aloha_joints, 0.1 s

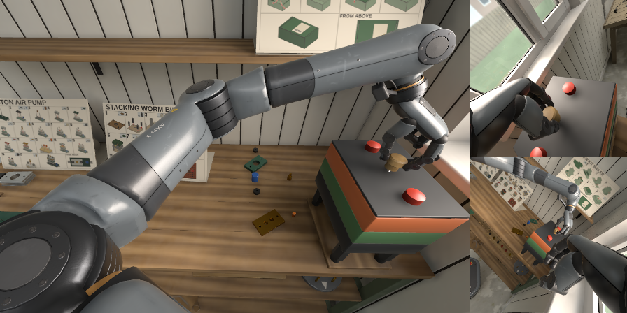R joints -35 78 92 136 132 -95 3, 290 -319 439, 1 0 -100, 77 64 1, 24, tips 16 26 124, 25 67 124, 6 67 125, -13 40 66. L joints 90 29 -56 75 107 -76 -30, 574 -116 325, 0 2 -100, 9 100 2, 27, tips 17 -23 123, 25 -66 124, 6 -67 125, -14 -43 56. Torso joints 702. Base. Head 30 42. Camera 123 42 613, 64 37 -67, 50 -87 0
[1.570, 0.500, -0.984, 1.312, 1.871, -1.327, -0.528, 0.28, 0.017, -0.023, 0.123, 0.025, -0.066, 0.124, 0.006, -0.067, 0.125, -0.014, -0.043, 0.056, -0.617, 1.359, 1.597, 2.381, 2.305, -1.651, 0.051, 0.25, 0.016, 0.026, 0.124, 0.025, 0.067, 0.124, 0.006, 0.067, 0.125, -0.013, 0.040, 0.066, 0.702, 0.000, 0.000, 0.000, 0.522, 0.733]

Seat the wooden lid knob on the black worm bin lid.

[1.642, 0.300, -0.905, 0.937, 1.971, -1.615, -1.022, 0.13, 0.020, -0.054, 0.113, 0.024, -0.051, 0.120, 0.006, -0.052, 0.119, -0.013, -0.043, 0.057, -0.618, 1.357, 1.596, 2.380, 2.305, -1.651, 0.048, 0.25, 0.017, 0.026, 0.124, 0.025, 0.068, 0.124, 0.006, 0.066, 0.125, -0.013, 0.040, 0.066, 0.702, 0.000, 0.000, 0.000, 0.522, 0.733]
